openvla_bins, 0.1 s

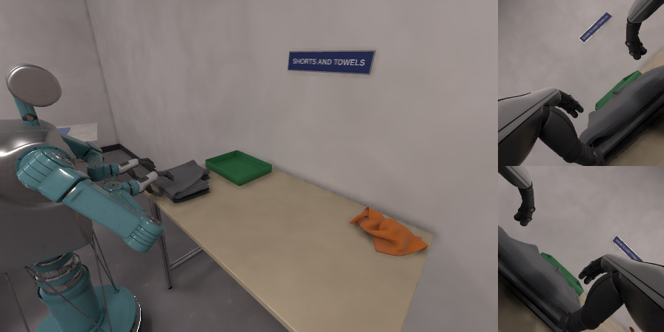R -390 95 1042, 45 44 78, 50 -85 19, 73, tips 15 3 124, 21 91 126, 4 91 125. L -525 37 1163, 51 46 73, -54 83 -14, 74, tips 15 -2 124, 22 -92 126, 4 -92 126. Base. Camera 1438, 2 -91 -42

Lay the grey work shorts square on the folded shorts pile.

127 125 126 122 125 134 212 128 128 128 128 128 128 128 128 128 127 124 126 122 125 134 213 128 128 128 128 128 128 128 128 128 128 128 128
